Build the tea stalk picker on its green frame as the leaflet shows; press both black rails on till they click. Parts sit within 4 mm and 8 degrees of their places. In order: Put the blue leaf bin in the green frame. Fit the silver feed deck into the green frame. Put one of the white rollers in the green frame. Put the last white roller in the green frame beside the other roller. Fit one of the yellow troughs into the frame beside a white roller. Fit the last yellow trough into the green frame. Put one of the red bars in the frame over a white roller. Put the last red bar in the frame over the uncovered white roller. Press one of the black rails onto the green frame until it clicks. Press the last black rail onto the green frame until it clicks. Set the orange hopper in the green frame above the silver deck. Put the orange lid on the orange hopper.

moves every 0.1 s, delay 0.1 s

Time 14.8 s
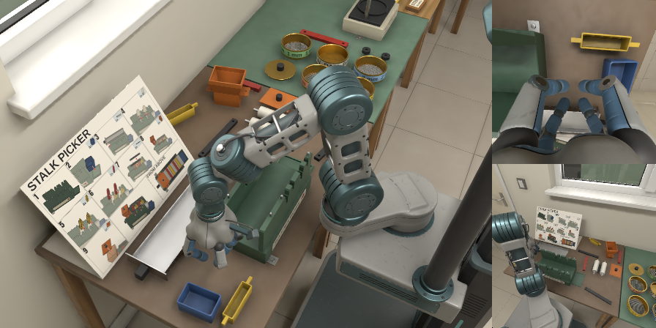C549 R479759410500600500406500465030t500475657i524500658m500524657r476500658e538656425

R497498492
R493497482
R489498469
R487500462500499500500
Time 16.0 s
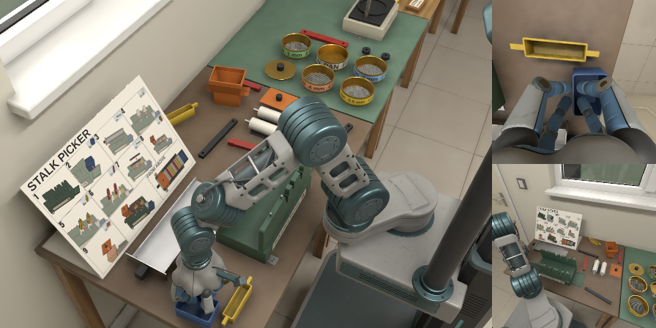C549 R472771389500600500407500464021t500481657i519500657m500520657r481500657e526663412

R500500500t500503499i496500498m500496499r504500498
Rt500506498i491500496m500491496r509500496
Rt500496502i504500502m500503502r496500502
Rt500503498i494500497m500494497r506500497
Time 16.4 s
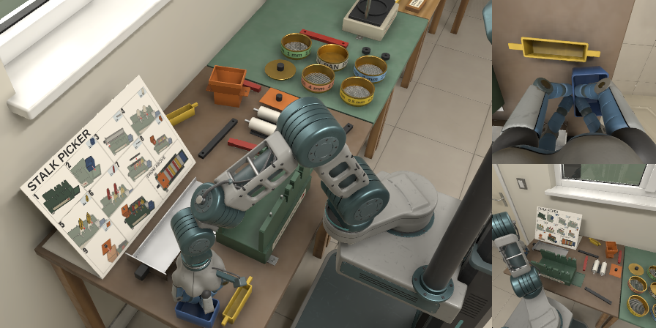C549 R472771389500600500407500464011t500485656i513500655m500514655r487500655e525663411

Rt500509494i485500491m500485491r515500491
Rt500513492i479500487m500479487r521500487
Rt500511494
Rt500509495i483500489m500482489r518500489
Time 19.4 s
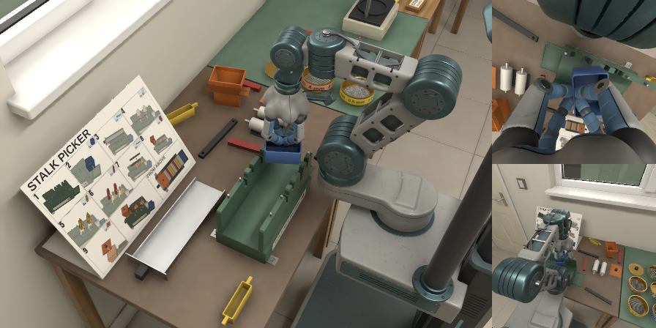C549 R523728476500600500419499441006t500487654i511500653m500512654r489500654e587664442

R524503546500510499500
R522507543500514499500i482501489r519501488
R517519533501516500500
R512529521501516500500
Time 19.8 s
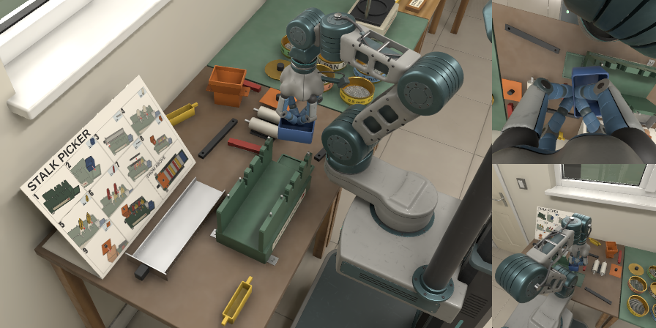C549 R532732493500600499410499457006t500487654i511500654m500512654r489500654e585663444

R506527510501511500500
R502519504501506500500
R501514501501503500500
R500513500e493498498
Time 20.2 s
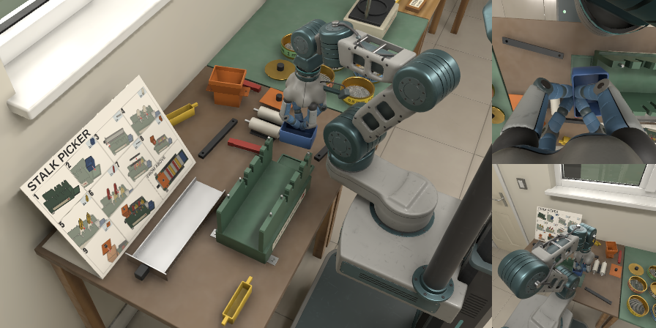C549 R534741496500600500406500467006t500487654i511500654m500512654r489500654e583662445

R500513501500502500500e486497493
R499514501e477496488
R498514501500502500500e464493481
R500518500e455490480
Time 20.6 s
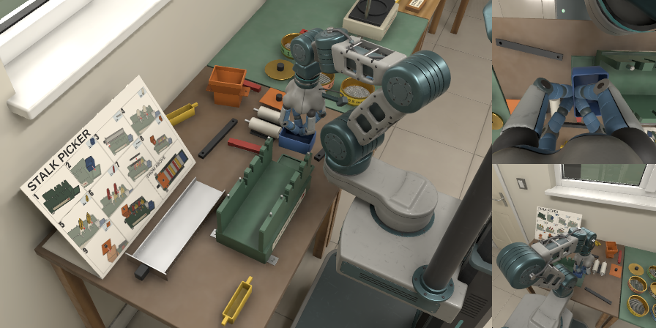C549 R533747497500600499405499470006t500487654i511500654m500512654r489500654e573659440

R501530499501501500500e452486491
R502539500501502499500e458486506
R501535500e471491513
R501525500e484497512
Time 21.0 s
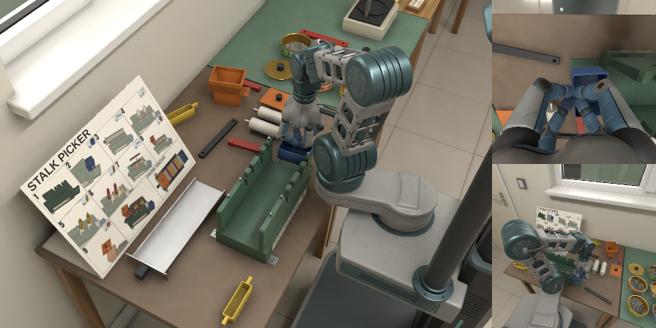C549 R534761496500600499404500471006t500487654i511500654m500512654r489500654e556654442

R501512500e493499506
hold
Rt500507497i482501488r519501488
hold
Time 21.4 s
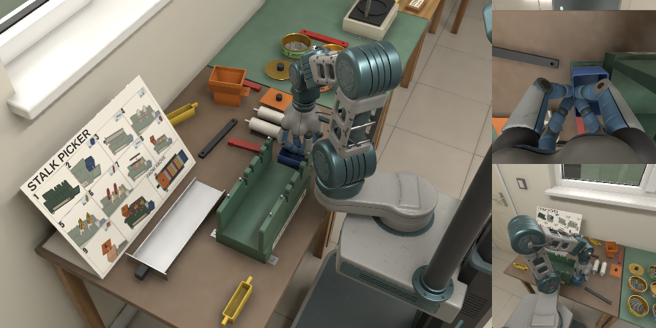C549 R534764496500600500404500472006t500487654i511500654m500512654r489500654e554654443

R499501500
R498503500499503501500
R498506500499505502500
R499510501500504501500
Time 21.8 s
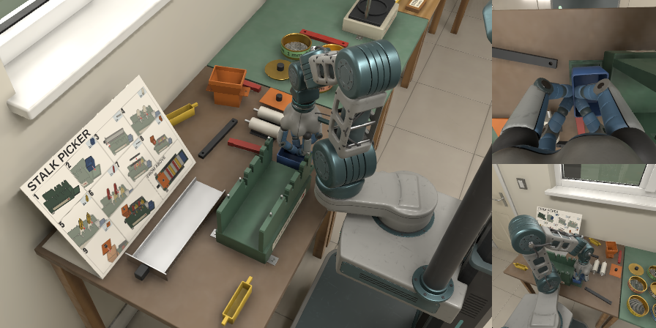C549 R533766496499600499403499475006t500487654i511500654m500512654r489500654e553654445

R500512500500502500500e492500509
R500511500
R500508500
R500504500
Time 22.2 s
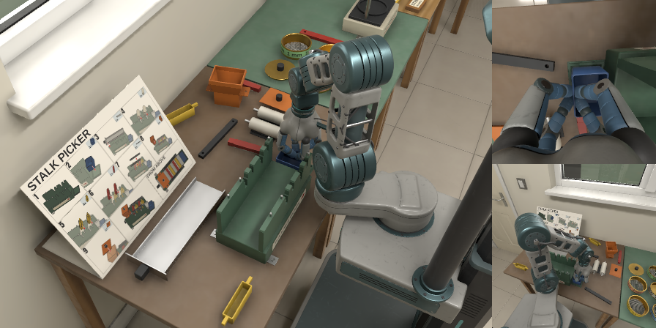C549 R533770496499600499403499477006t500487654i511500654m500512654r489500654e551654449

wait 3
Rt500505497i487501492m500487493r514501492
Rt500501499i496500498m500496498r504500498
Rt500499500i501500500m500501500r499500500
Rt500497500i503500500m500503500r497500500
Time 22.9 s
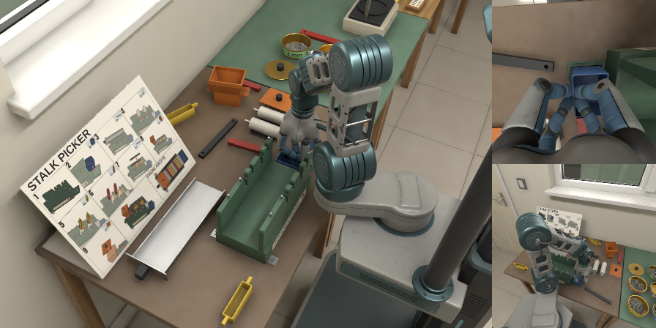C549 R533770496499600499403499477009t500485654i512500654m500514654r487500654e551654449

Rt500496500i504500500m500504500r496500500
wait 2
Rt500498501i504500501m500503501r497500501
R500498500t500496502i506500502m500505502r495500502
R500488500t500495502i506500502m500505502r494500502
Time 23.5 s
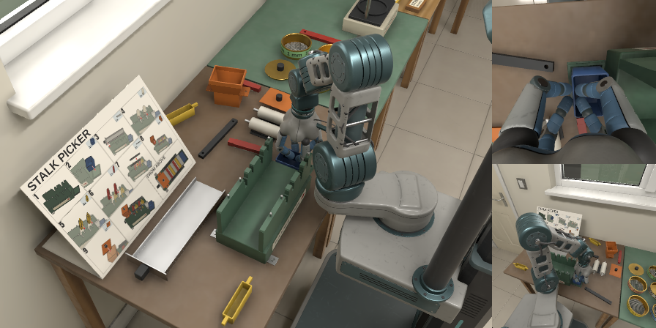C549 R533770496499600499403499477018t500481655i517500654m500518655r483500655e551654448

R500476500t500496502i505500502m500505502r494500502e502500479
R500464500i504500502e502500472
R498455499t500496501i505500501m500505501r495500501
R492449498i504500501r496500501
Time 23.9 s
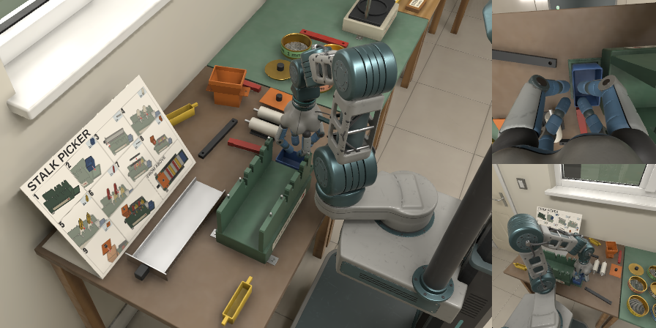C549 R533758496499600500403499477028t500476657i523500657m500523657r477500657e553654437

R485449495t500494501i507500501m500507501r493500501
R474456488499499500500t500495500
R464466482499498500500t500494500i507500500m500507500r493500500
R456479476500496500500t500494500i506500500m500506500r494500500
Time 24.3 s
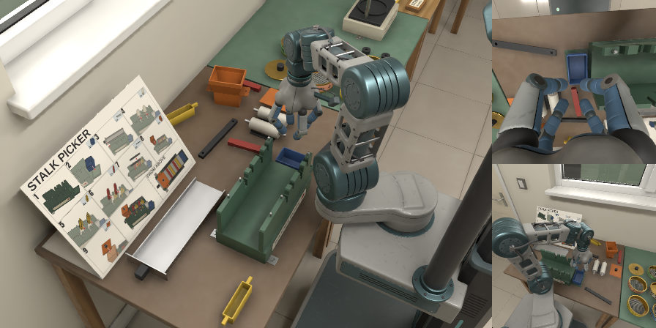C549 R525738493499600500403499476041t500470658i529500658m500530658r470500658e556654430

R453490470500496500500t500494500i506500500m500506500r494500500
R454497466500495500500
R456500464500495500500
R458502462499494501500
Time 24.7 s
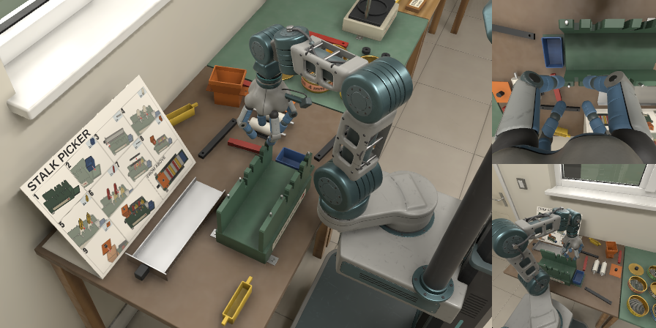C549 R506734480500600500405500470053t500464658i536500658m500536658r464500658e554654429

R458503461499494501500
R459504461500493501500
R460505460500493501500e481503495
R461507459500492501500
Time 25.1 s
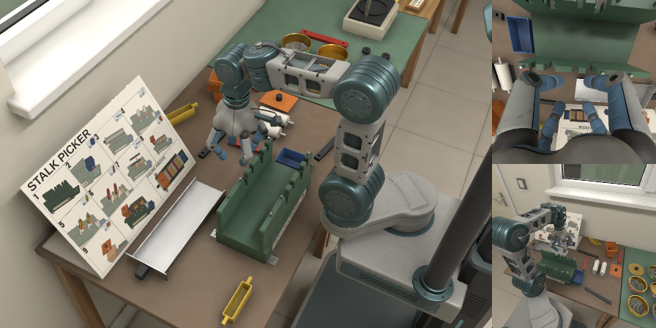C549 R488735463500600500408500461054t500463658i536500658m500536658r464500658e548655429

R461508459500491501500
R462509460500491501500
R462511459499490500500
R463513459499489500500
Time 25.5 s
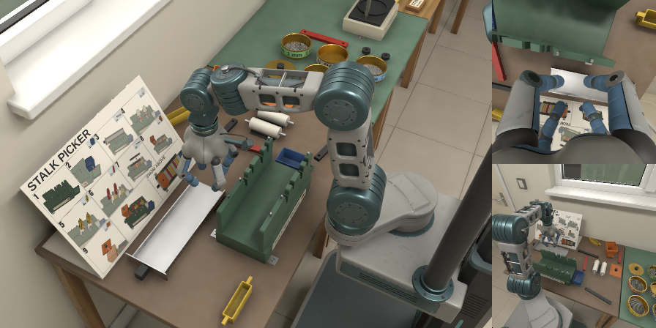C549 R471739446500600500414500450054t500463658i536500658m500536658r464500658e537657427

R463515460500488501500
R464517460500487501500
R464520461499486501500
R464523462499485501500
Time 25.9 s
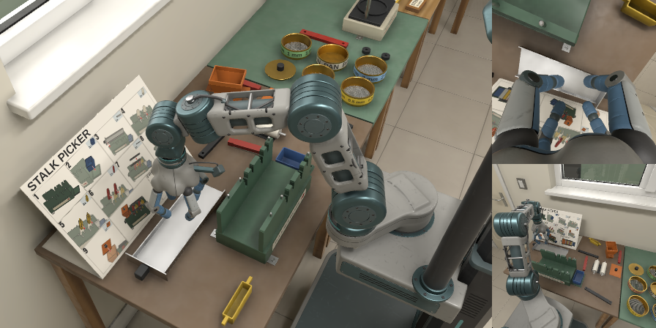C549 R455746428501600500424501435054t500463658i536500658m500536658r464500658e522664423

R465525464500484501500
R467526464500483501500
R470527468499483501500
R477523477499487501500
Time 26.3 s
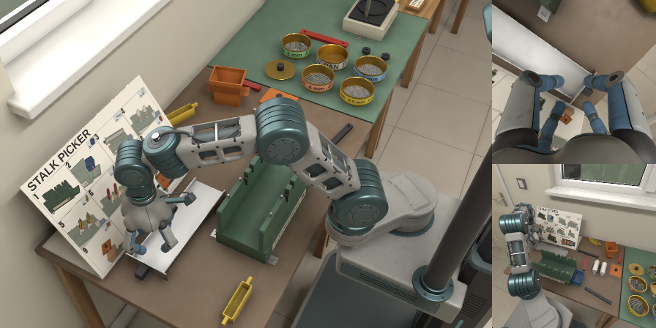C549 R441756412501600500442501419054t500463658i536500658m500536658r464500658e508675418

R485517486500491501500
R493508494
R498502499
hold
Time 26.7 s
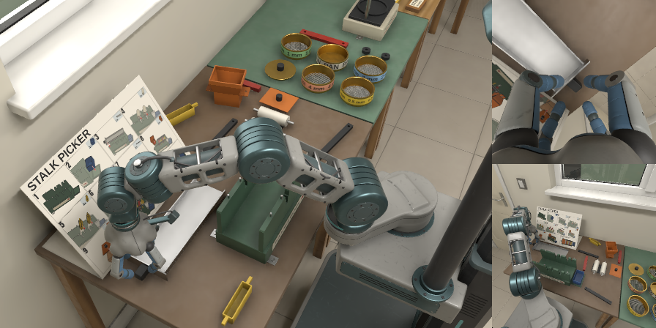C549 R435762406501600501451501413054t500463658i536500658m500536658r464500658e504679416

hold
R500507500e500503497
R501515500
R501519499500499500500
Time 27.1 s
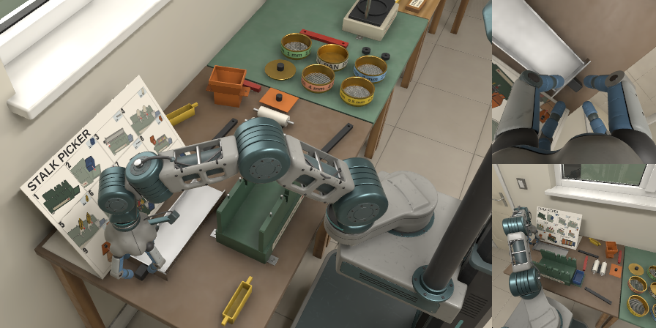C549 R435764407500600500451500413054t500463658i536500658m500536658r464500658e504680415

R500519501
R500518501
R500515500
R501509500
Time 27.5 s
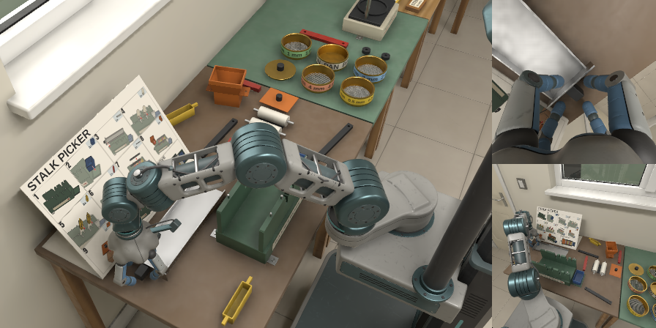C549 R435772407500600500452500412054t500463658i536500658m500536658r464500658e502683415

hold
hold
Rt500506500i493500500m500493500r507500500
Rt500512500i487500500m500487500r513500500
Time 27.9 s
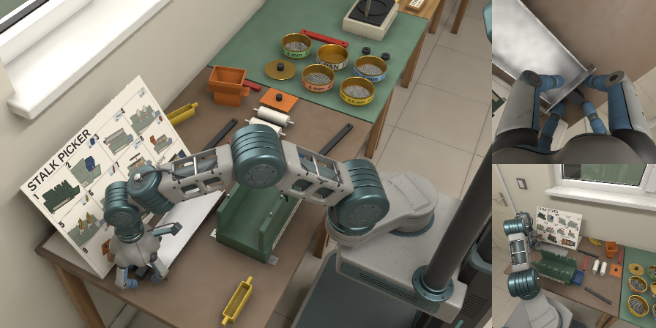C549 R436774407500600500452500412052t500465658i535500658m500535658r465500658e502683415

Rt500512500i487500500m500487500r513500500
Rt500513500i487500500m500487500r513500500
Rt500513500i487500500m500493500r513500500
R500500500t500507496i490500495m500488494r510500495
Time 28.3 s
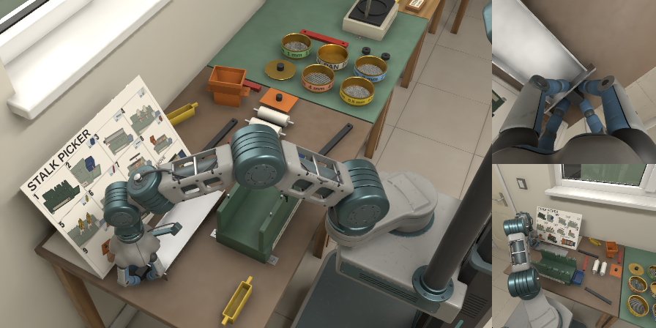C549 R436773407500600500452500412031t500476660i519500658m500526660r480500658e502683415

Rt500521486i472500481m500465478r528500481
Rt500533475i458500462m500449458r543500462
Rt500536474i455500458m500447453r545500458
Ri456500459
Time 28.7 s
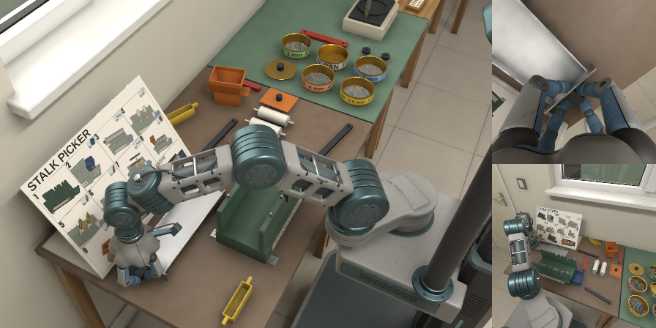C549 R436774407500600500452500412028t500477657i516500656m500524658r483500656e502683415

Ri457500460r544500460
Rm500448454
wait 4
R500498500
hold
hold
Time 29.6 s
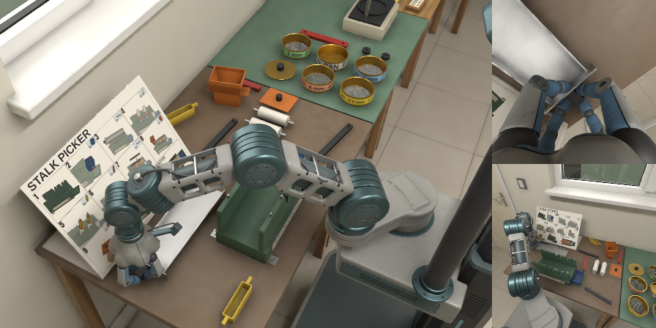C549 R435774406500600500452500412027t500478657i516500656m500524658r483500656e502683415

hold
R501488501
R501476501
R501463500i457500461m500448453
R502455500
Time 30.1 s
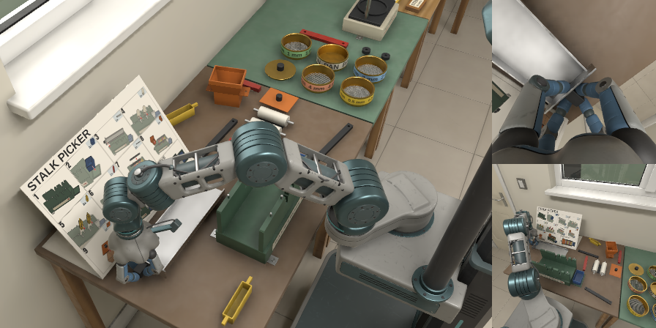C549 R436767407500600500452499412027t500477657i516500656m500524658r483500656e505679416

R505448501
R509445503
R516446503
R524450505e524480499
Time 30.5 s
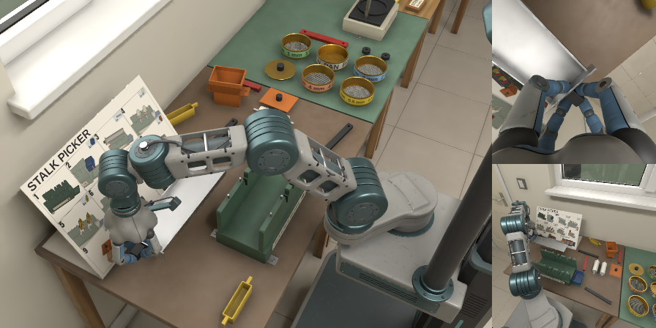C549 R438745407499600499452499412027t500477657i516500656m500524658r483500656e511672418

R535460507e534476498
R545471509501499499500e543473499
R552481511e549474500
R555487512i457501462m500448452r544501461e552478500
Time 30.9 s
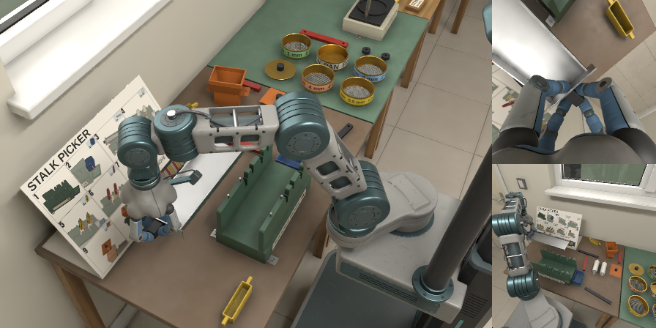C549 R454730410499600499452499412027t500477657i516500656m500524658r483500656e530660418

R555492511e552483499
R555495512e552487498
R555497512
R551499511
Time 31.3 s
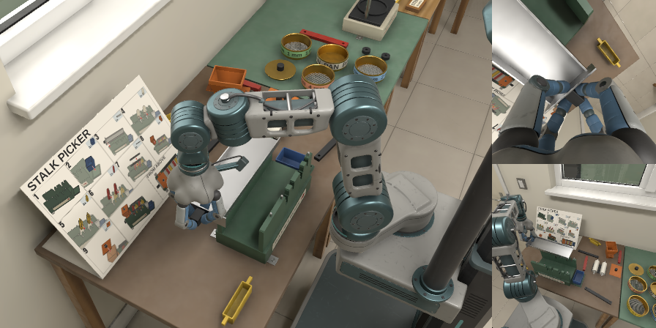C549 R478727415499600499452498412027t500477657i516500656m500524658r483500656e553654418

R537505509
R521510506
R508508503
Rt500536474i458501463r543501461
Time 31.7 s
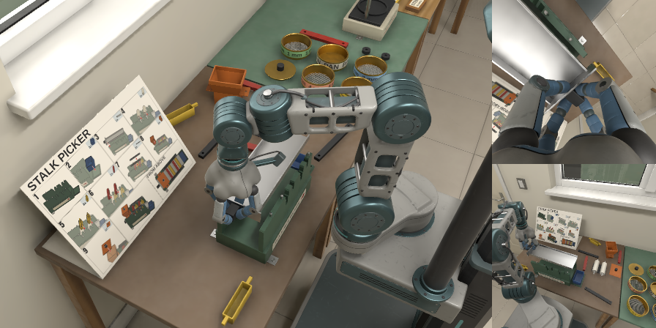C549 R491729418499600499452498412027t500477657i516500656m500524658r483500656e563654417

hold
hold
R500500500502500499500
R500501500
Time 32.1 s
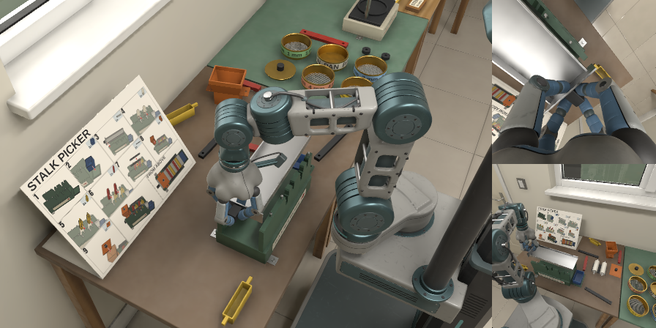C549 R491730418500600499452499412027t500477657i516500656m500524658r483500656e563654417

R500508499
R501517498
R501525499
R500529500i458501463m500447451r543501462
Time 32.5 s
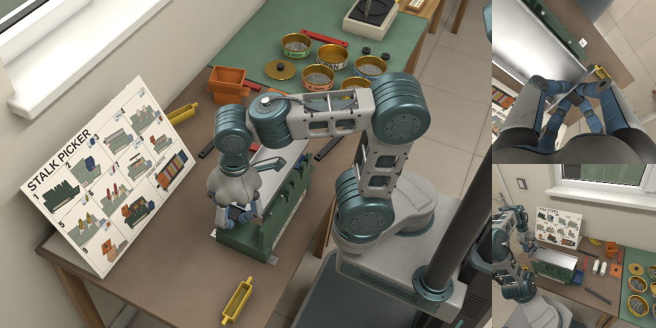C549 R491734417500600500453500412027t500477657i516500656m500524658r483500656e562654417

R500530501
R501530500
R501530500
R500529500i458501464r543501462
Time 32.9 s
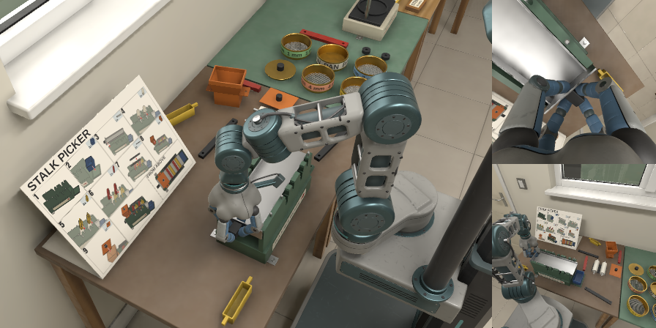C549 R491749417500600500453500412027t500477657i516500656m500524658r483500656e556654417

R500523501
R501516501
R501511501
R500509501
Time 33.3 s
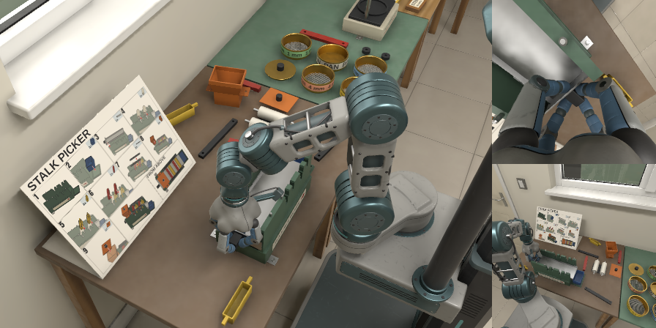C549 R491758418500600500452500412027t500477657i516500656m500524658r483500656e552654418

R501508501
R501507501
Ri458501464m500447450r543501462
Ri458501464r543501462
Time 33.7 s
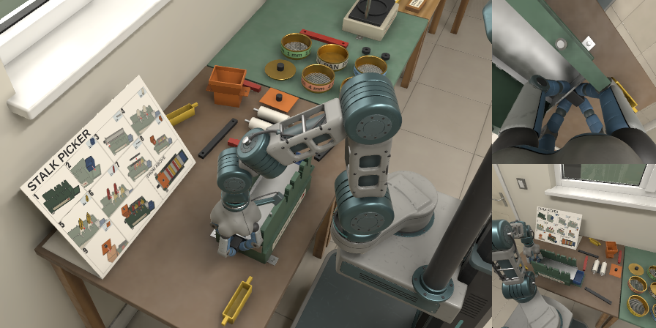C549 R492762418500600500452500412027t500478656i516500656m500524658r483500656e550655418

Ri458501464r543501462
Ri459501465r543501463
R500501500500499500500t500528482i466501476m500455466r535501474
Rt500510495i487500493m500482491r513500493
R500501500500500500500t500499500i501500500m500501500r499500500
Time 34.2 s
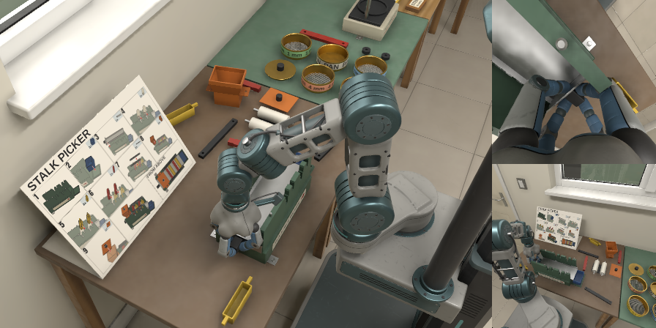C549 R492762418500600500453500412028t500477656i517500656m500524658r482500656e550655418

Rt500497500i503500500m500503500r497500500
Rt500495500i505500500m500505500r495500500
Rt500488500i516500500m500510499r485500500
Ri516500501r485500501
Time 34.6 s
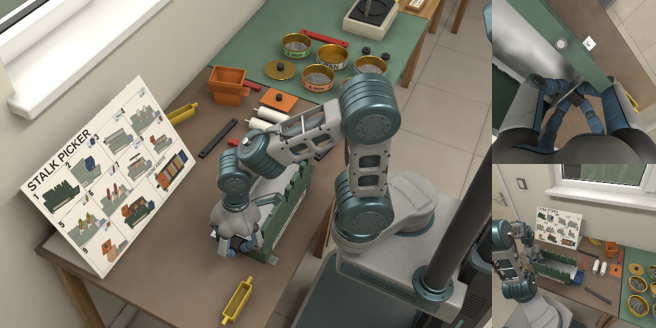C549 R492762418500600500453500412041t500470657i523500656m500530658r476500656e550655418

Rt500495501i511500501m500505500r490500501
R500498500
R500490500
R500479500t500505500i495500500m500494500r505500500
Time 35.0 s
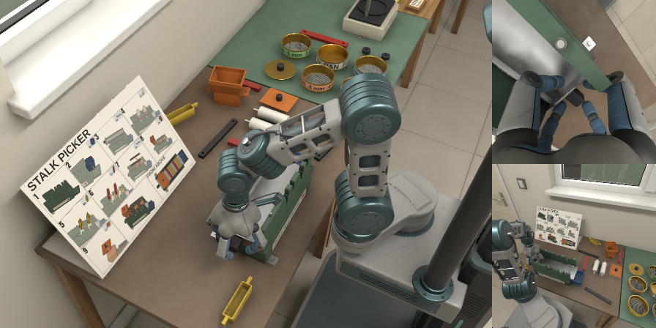C549 R492760418500600500453500412051t500465658i534500657m500535658r466500657e551654418

R501468501i498500500m500497500r502500500e518499497
R500460502t500511496i485500494m500484494r516500494
R499453506t500504500i496500500m500495500r504500500
R498451513t500503501m500497501r503500501
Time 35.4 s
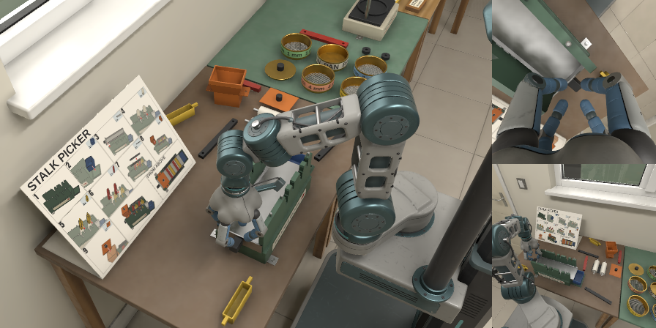C549 R492744419499600500453500412031t500474656i525500655m500524655r476500655e560654417

R497459527500499499500t500501502i501500503m500500503r499500503
R495472540t500503500i498500501m500498501r502500501
R493488550t500503499i497500499m500496498r504500499
R493499554500502500500t500516492i476500488m500475487r524500488
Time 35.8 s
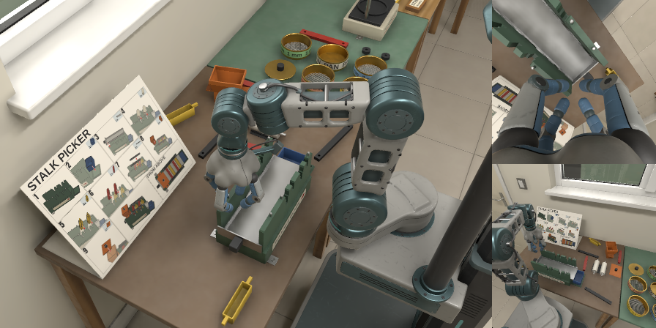C549 R490731434500600500454500411029t500476657i525500657m500524657r476500657e560654422

R494505555500503500500t500501500i499500500m500498500r501500500
R495507555500504500500t500506497i489500495m500489495r511500495
R495507556500505500500t500492504i510500505m500512505r489500505e480500518
R494506555500505500500i507500504m500509504
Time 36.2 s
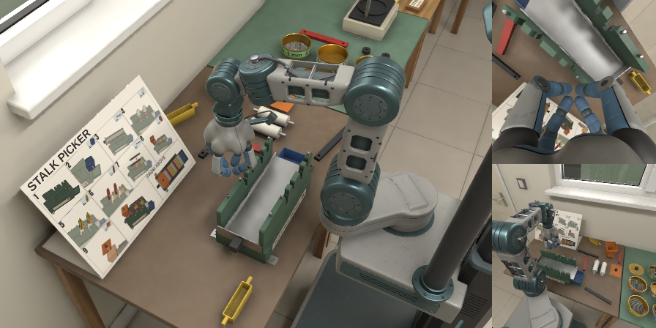C549 R487734458500600499449500414013t500482654i515500653m500514653r486500653e552654430

R494505554501505500500
R495505555501506500500i504500502
R495505555501507500500r498500501
R495506555501507501500
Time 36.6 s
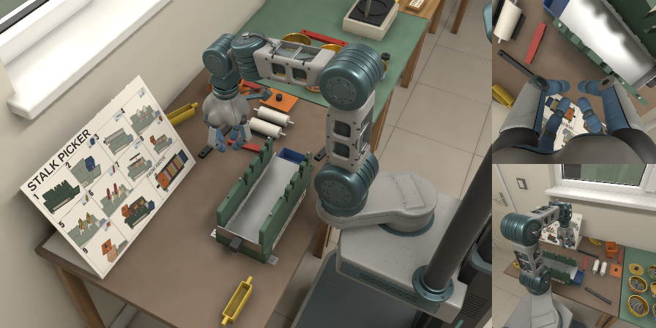C549 R485736481501600500441500419027t500477657i523500657m500523657r477500657e543655442

R495506555501507501500
R496505555500507500500
R496504554500507500500
R496504555501507501500
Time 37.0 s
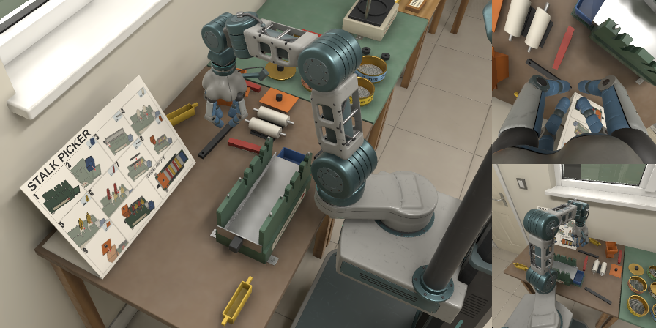C549 R484738502501600499434500425028t500477657i523500657m500523657r476500657e537657454

R496504555501508501500
R496505554500509500500
R497505555500509500500
R497504555501509501500
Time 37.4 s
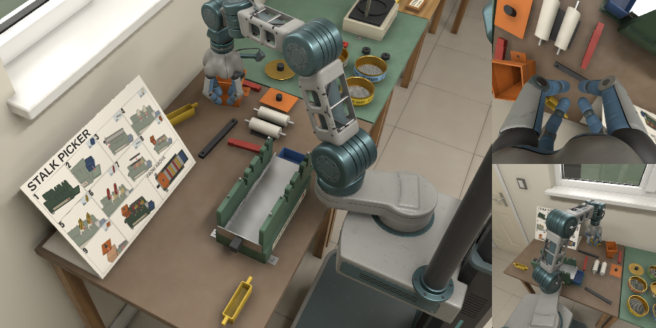C549 R482740529501600499425500434028t500477657i523500657m500523657r476500657e530664476

R497504554501509501500
R498505550501509500500
R499505539501507500500
R499504526500505501500
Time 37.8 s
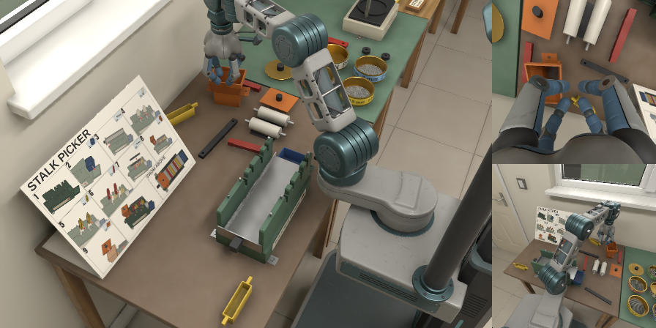C549 R482742550501600500417501444028t500477657i523500657m500523657r476500657e526673493

R499502513
hold
R500500500501500500500
hold
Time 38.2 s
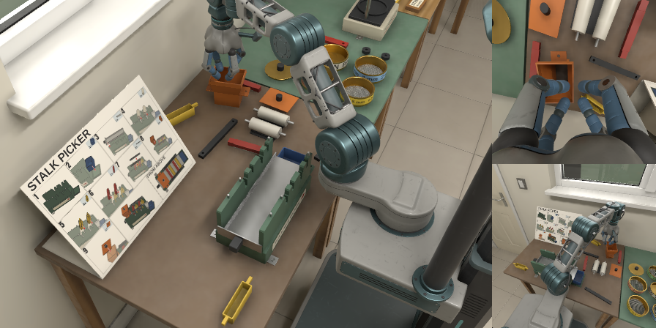C549 R481743553500600500416500446028t500477657i523500657m500523657r476500657e526675497

hold
R500507500
R500514501
R500519501e497505500
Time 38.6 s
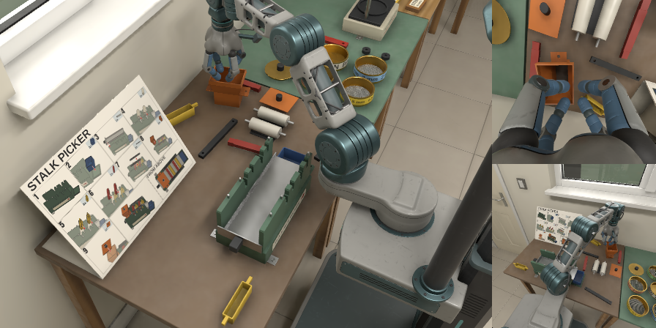C549 R481746553500600500416500446028t500477657i523500657m500523657r476500657e526675497

R500520501e497506499
R500519500e497504500
R500515500e498502500
R501508500e499501500
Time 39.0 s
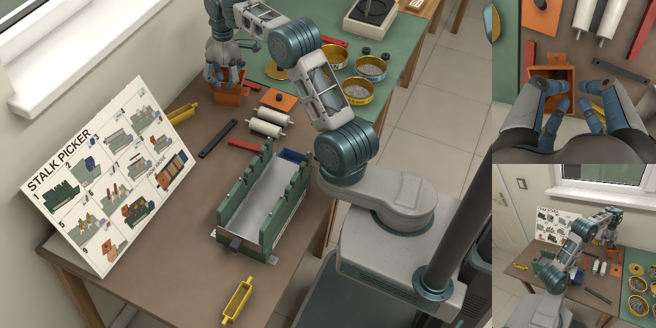C549 R482753553500600500416500446028t500477657i523500657m500523657r476500657e524677497

R500503500
hold
Rt500504500i495500500m500495500r505500500
hold
Rt500504500m500495500r505500500
